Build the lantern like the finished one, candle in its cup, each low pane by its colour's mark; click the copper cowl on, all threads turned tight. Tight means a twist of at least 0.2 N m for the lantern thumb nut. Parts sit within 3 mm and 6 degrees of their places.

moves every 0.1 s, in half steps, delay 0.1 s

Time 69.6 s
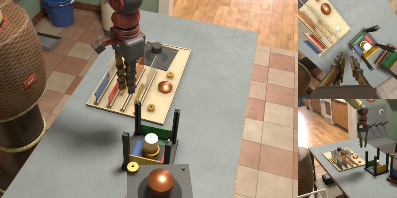C546 R487664426500600499560499420017e416524462

R463524598501468502500
R461524596503470500500
R464530594502468499500
R465540588502466499500
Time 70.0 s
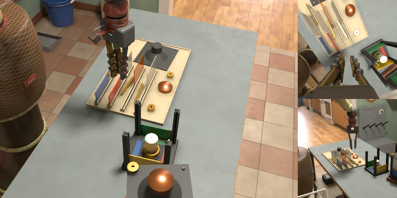C546 R479670447500600499577499437017e414522471

R468556577503466500500
R475570560503466500500
R484576540503468500500
R490570522502472499500
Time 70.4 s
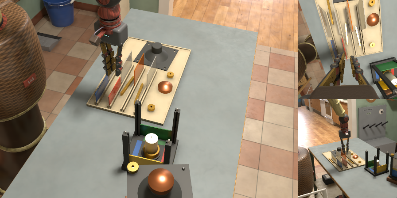C546 R474685461500600499591500458017e419527475

R493554511502480499500
R494534505500488500500
R496514501
Re519504492
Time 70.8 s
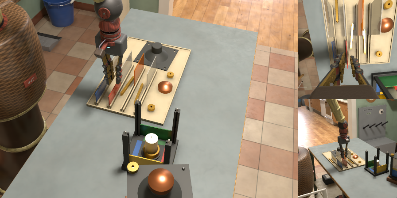C546 R474694462499600500595500468017e424532474

R497496497502500499500
hold
hold
hold
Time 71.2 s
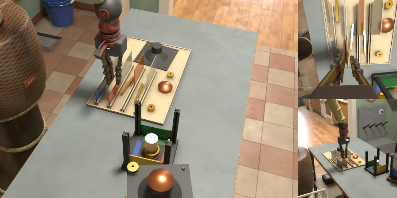C546 R474694462500600500595500468017e425532474

hold
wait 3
R494512500
R494526502
R494534502500498500500
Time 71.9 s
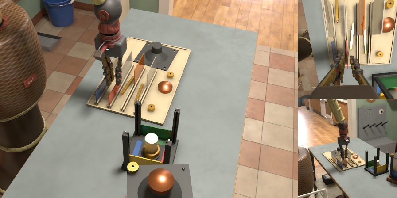C546 R473697462500600500595500468017e427534473

R497534500
R496530498
R497522500
R497510500
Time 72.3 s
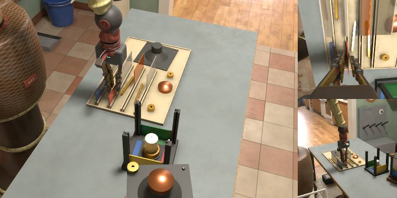C546 R473704462500600500595500469017e431539473

hold
hold
R497496500500500500483
hold
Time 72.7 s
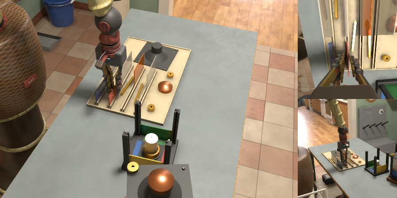C546 R473704463500600500595500469017e431539473

hold
hold
hold
hold
hold
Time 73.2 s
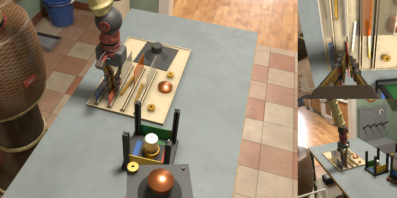C546 R473704463500600500595500469005e432539473

hold
R497498500
hold
hold
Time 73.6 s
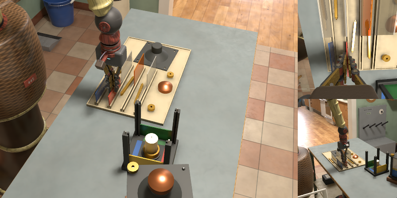C546 R473704463500600500595500469002e432539473

hold
hold
hold
R496482498
R496468498
